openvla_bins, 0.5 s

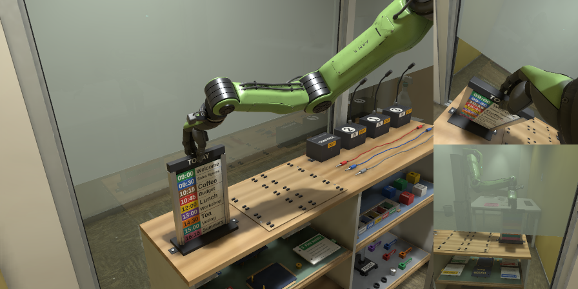R -54 29 1006, 3 89 45, -55 -36 75, 11, tips 16 33 124, 28 59 125, 7 60 124, -10 42 57. Base. Camera 698, -7 -91 -41

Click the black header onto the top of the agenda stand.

128 127 127 128 128 128 0 128 128 128 128 128 128 128 128 128 128 128 128 128 128 128
